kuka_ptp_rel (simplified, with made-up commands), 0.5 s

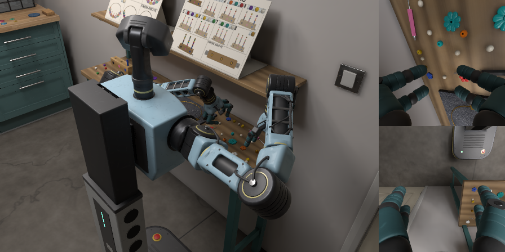R joints 65 110 -29 136 125 -109 -54, 251 -352 1071, 0 1 -100, 0 100 1, 112, tips 19 -66 131, 19 66 131, -19 66 131, -19 -66 131. L joints 51 26 -59 116 -143 97 -131, 484 41 884, 47 -12 -88, -83 29 -48, 40, tips 19 28 112, 19 -28 112, -19 -28 112, -19 28 112. Torso joints 634. Base. Camera -442 -745 1706, 55 60 -58, 74 -68 1

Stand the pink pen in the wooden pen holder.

R: PTP_REL {A1 0.05, A2 0.06, A3 -0.01, A4 0.04, A5 0.04, A6 0.01, A7 0.00}
L: PTP_REL {A1 -0.01, A2 0.02, A3 0.01, A4 0.06, A5 0.00, A6 0.02, A7 0.02}
L: GRIP(39.6)
SET_base({forward 5.4, left -99.8, turn_left 0.10})
